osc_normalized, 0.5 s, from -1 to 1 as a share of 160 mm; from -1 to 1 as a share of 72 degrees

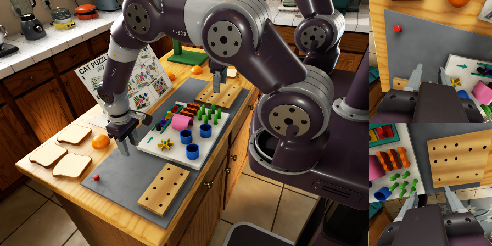R 369 -247 134, 0 0 -100, 4 -100 0, 67. L 514 178 91, 0 -1 -100, 4 -100 1, 42. Base. Camera 56 564 640, 41 -66 -63, -87 -48 -6

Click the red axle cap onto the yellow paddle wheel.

[-0.001, 0.001, 0.001, 0.000, 0.000, 0.000, -0.43, 0.361, 0.554, -0.036, 0.004, 0.005, -0.001, 0.32, 0.000, 0.000, 0.000]
